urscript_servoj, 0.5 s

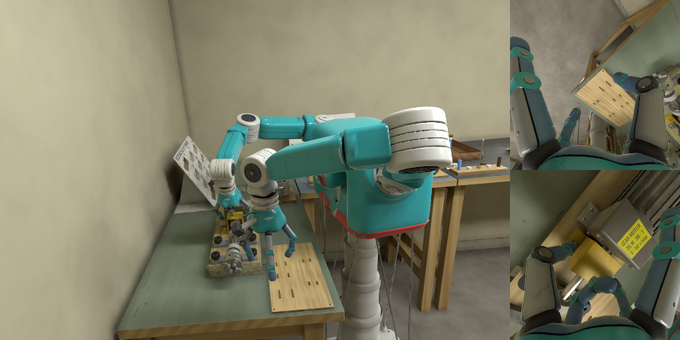R joints 100 23 -92 76 -77 94 79, 457 -74 103, -9 -31 -95, -99 16 4, 72, tips 0 -43 123, 96 0 108, 0 43 123, 17 0 79. L joints 123 82 -118 114 -65 74 36, 403 337 202, 0 0 -100, 99 -13 0, 70, tips 0 42 123, 96 0 109, 0 -41 123, -94 0 110. Torso joints 460. Base. Camera 501 958 634, -12 -93 -33, -98 16 -8
servoj([1.7388, 0.3960, -1.6036, 1.3299, -1.3391, 1.6329, 1.3841]) # right
rq_move(109) # right
set_thumb([0.000, -0.043, 0.123]) # right
set_index([0.096, 0.000, 0.108]) # right
set_middle([0.000, 0.043, 0.123]) # right
set_ring([0.017, 0.000, 0.079]) # right
servoj([2.1458, 1.4358, -2.0622, 1.9980, -1.1399, 1.2860, 0.6320]) # left
rq_move(114) # left
set_thumb([0.000, 0.042, 0.123]) # left
set_index([0.096, 0.000, 0.109]) # left
set_middle([0.000, -0.041, 0.123]) # left
set_ring([-0.094, 0.000, 0.110]) # left
set_torso([0.460])
set_base([0.000, 0.000, 0.0000])

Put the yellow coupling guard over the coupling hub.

servoj([1.8612, 0.4148, -1.5313, 1.2713, -1.2500, 1.7649, 1.3409]) # right
rq_move(108) # right
set_thumb([0.000, -0.044, 0.123]) # right
set_index([0.097, 0.000, 0.107]) # right
rq_move(113) # left
set_ring([-0.097, 0.000, 0.108]) # left
set_base([0.000, 0.000, 0.0001])
